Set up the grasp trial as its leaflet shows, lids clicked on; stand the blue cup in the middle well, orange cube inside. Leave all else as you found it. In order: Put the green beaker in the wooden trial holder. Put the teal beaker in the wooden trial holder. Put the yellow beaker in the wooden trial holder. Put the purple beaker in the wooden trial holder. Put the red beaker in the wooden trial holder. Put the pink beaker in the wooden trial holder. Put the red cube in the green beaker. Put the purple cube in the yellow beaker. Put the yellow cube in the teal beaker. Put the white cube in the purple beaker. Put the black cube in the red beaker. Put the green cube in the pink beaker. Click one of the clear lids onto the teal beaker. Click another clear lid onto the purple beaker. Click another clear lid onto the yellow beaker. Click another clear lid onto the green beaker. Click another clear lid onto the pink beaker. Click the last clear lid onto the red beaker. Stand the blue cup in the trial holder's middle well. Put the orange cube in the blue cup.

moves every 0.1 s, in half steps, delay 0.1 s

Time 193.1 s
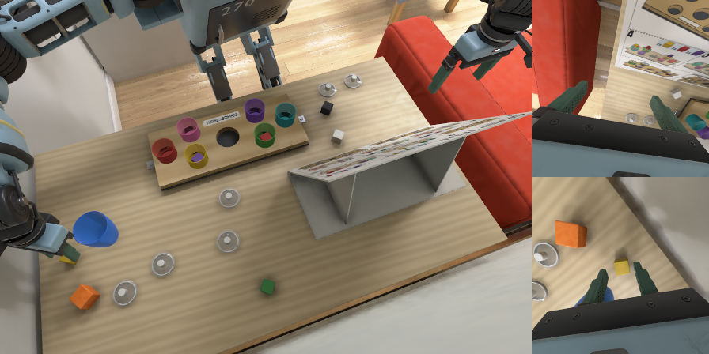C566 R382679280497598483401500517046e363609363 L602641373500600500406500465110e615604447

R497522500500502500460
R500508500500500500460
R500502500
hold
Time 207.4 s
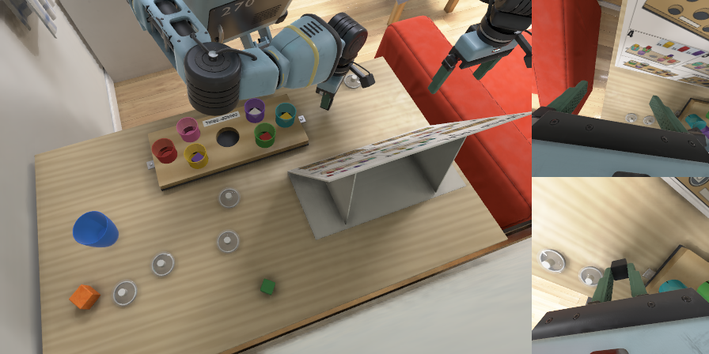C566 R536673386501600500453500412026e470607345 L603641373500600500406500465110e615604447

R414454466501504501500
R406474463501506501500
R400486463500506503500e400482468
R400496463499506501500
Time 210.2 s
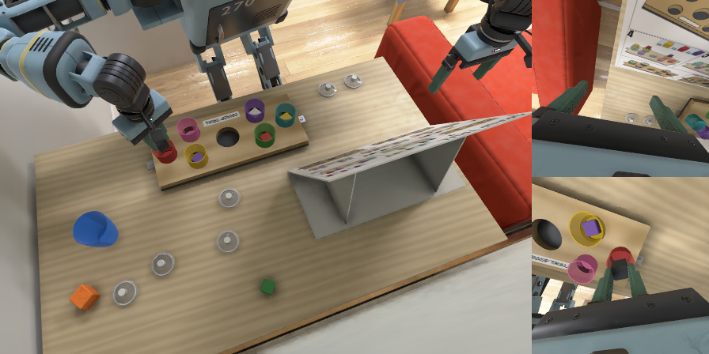C566 R430665346500600500436500423026e357608371 L602641373500600500406500465110e615604447

R500528500
R500514500497502500510
R500504500
R500500500500500500500
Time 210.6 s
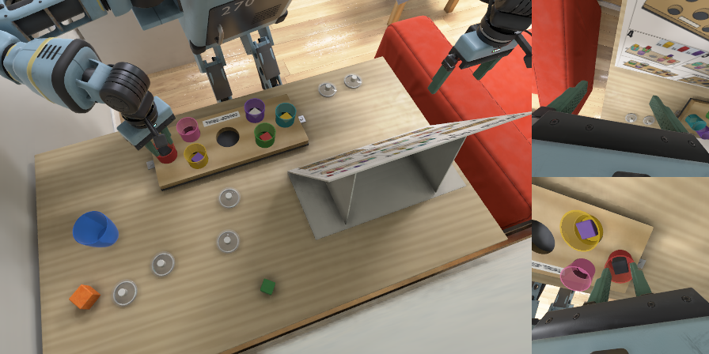C566 R430670346500600499435500424036e357608371 L602641373500600500406500465110e615604447

R500500500
hold
hold
hold
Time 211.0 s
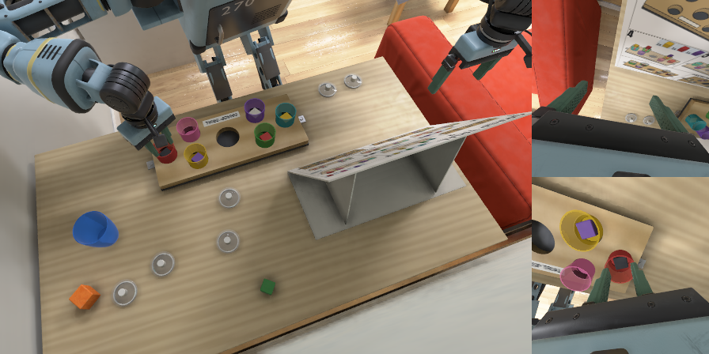C566 R430670346500600500436500423036e357608371 L602641373500600500406500465110e615604447

R508482491499506499500
R520466477497514497500
R541466453496524496500
R561480430493532495510
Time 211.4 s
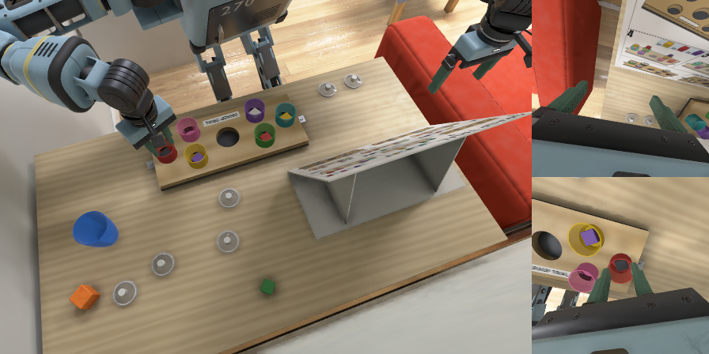C566 R435664341502600498428500430036e360607367 L602641373500600500406500465110e615604447

R570494416492536494500e560486429
R573504414491536492500
R572508412489536494500
R572512415490536495500
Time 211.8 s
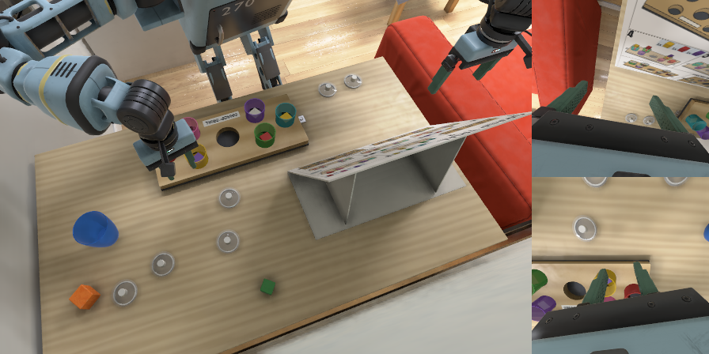C566 R448664325505600492414500449046e370605356 L602641373500600500406500465110e615604447

R572514412490536495500
R572516412489536496500e579496451
R570514414487538498500e583494455
R570514414487538498500
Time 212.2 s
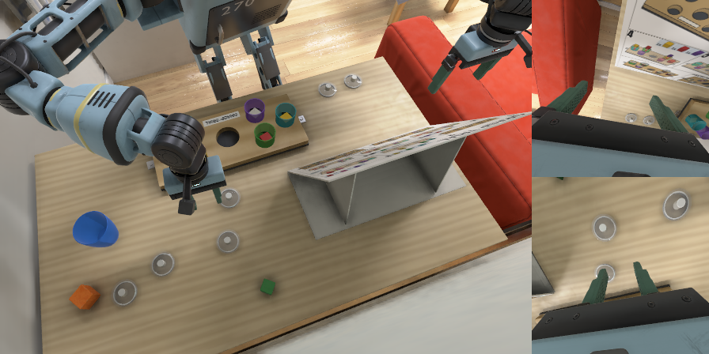C566 R464667306504599484403500474046e387605343 L602641373500600500406500465110e615604447

R569516412487536498500
R568514413487536498500
R568514413487536501500
R569514415487536501500
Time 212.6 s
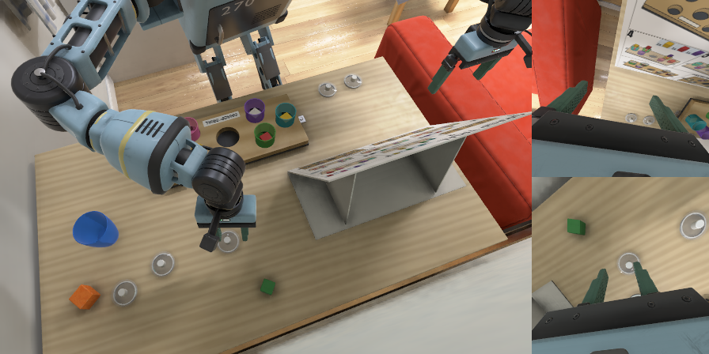C566 R479669288500597475400500502046e407606336 L602641373500600500406500465110e615604447

R564512419487534501500
R557512426490530501500
R548510436491526502500
R538508450491522502500
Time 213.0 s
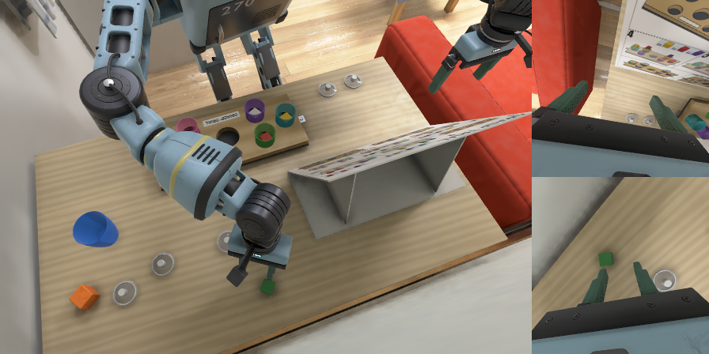C566 R492672271492595470403500526046e432609333 L602641373500600500406500465110e615604447

R525506467494514502500
hold
hold
R499500499
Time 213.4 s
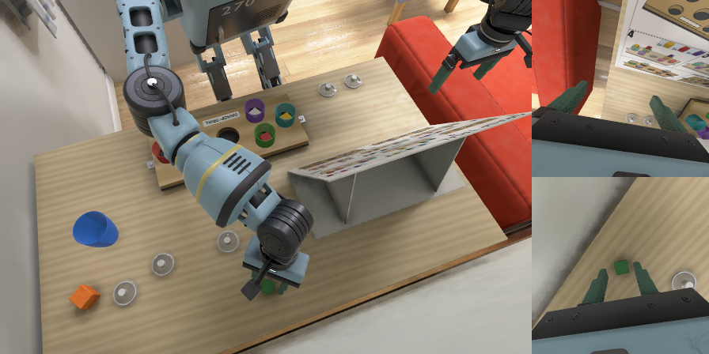C566 R496673265488594468406500534046e447612336 L603641373500600500406500465110e615604447

hold
hold
R500510500
R499526499
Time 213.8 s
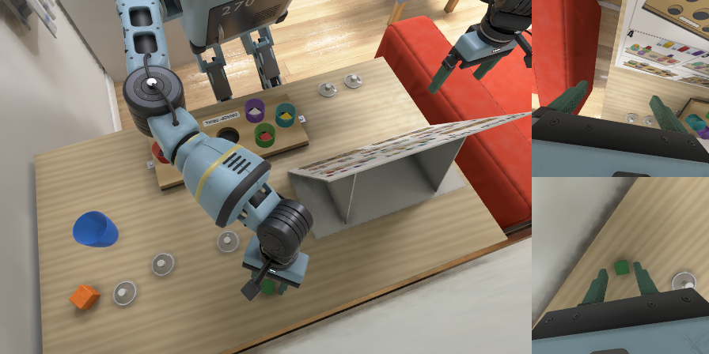C566 R496673265488594468406500534046e447612336 L602641373500600500406500465110e615604447

R499536499499498499500
R501536499499498499460
R500526500500500500460
R500514500500500500462
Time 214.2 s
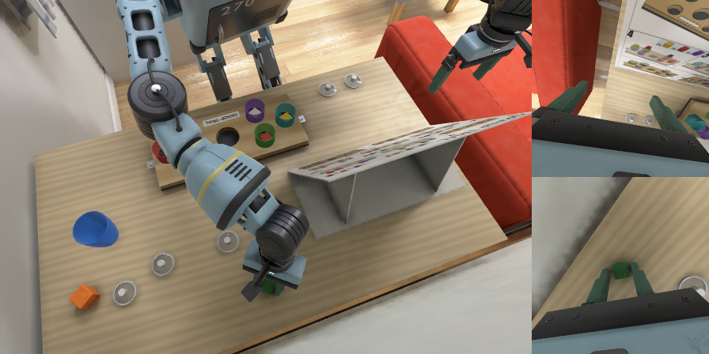C566 R497680265489594467406500533030e447615336 L602641373500600500406500465110e615604447

R500504500
hold
R500502500
R500500500
R497486505500504500500
R491466514500510500500
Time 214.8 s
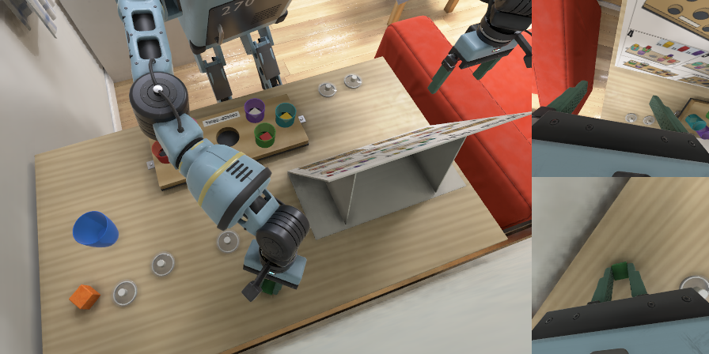C566 R497680265489594467406501533026e448616336 L602641373500600500406500465110e615604447

R480454534500520500500
R465456560501530501500
R453462579501534501500e423462488
R448470589501536501500e422464494
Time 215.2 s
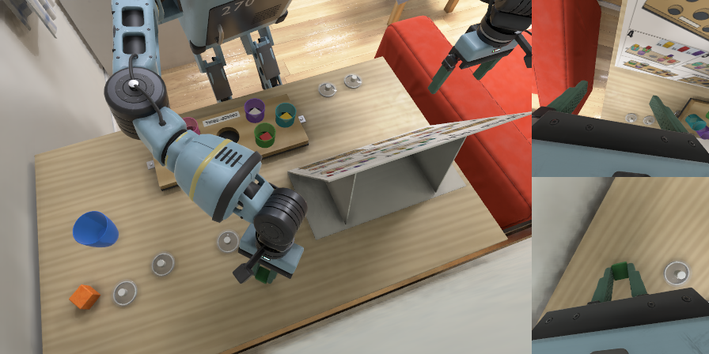C566 R492672273484594469411501546026e438610334 L602641373500600500406500465110e615604447

R446478593503538500500
R446482593503540500500
R448486595501540501500
R448486595500538500500
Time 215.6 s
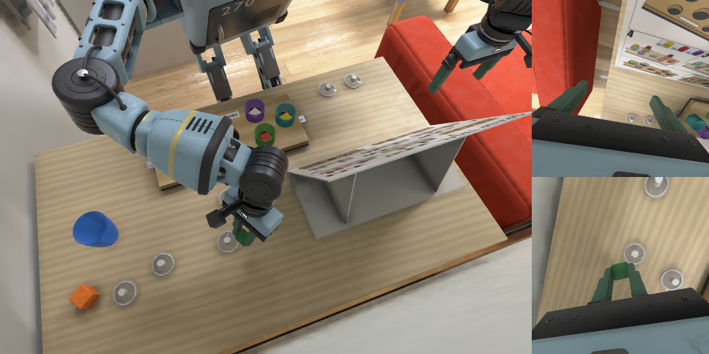C566 R481667292477594475427501569026e422604333 L602641373500600500406500465110e615604447

R448486595501538501500
R446486596503540500500
R448486595503540500500
R448486595501538501500e454492511
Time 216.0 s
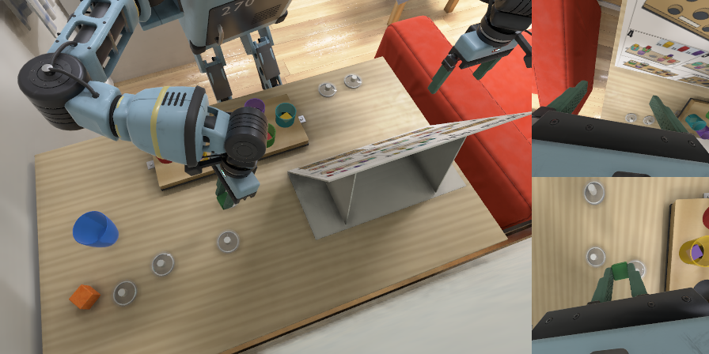C566 R470664313471594482449501586026e410604335 L602641373500600500406500465110e615604447

R449486596501538501500e452492513
R449486596501538501500e454494514
R449486596501540501500
R449488596501540501500
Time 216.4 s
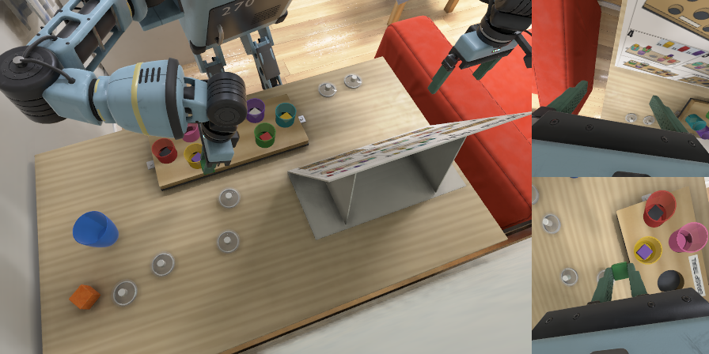C566 R459661333467594490475501597026e400602338 L602641373500600500406500465110e615604447

R447492597503538500500
R449496596503538500500
R457504584501534501500
R469514562501526501500e475504511
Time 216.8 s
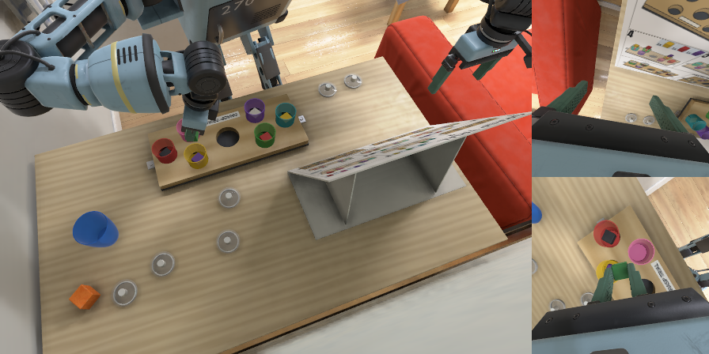C566 R448659354466594500504501600026e390603342 L602641373500600500406500465110e615604447

R484516536503518500500
R493508514
hold
R500500500
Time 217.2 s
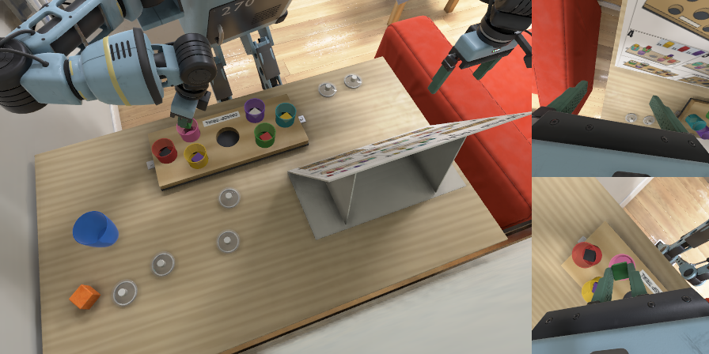C566 R443662362466594506517500598026e386604344 L602641373500600500406500465110e615604447

hold
R499504501
R497508503
R496520501
R497534500
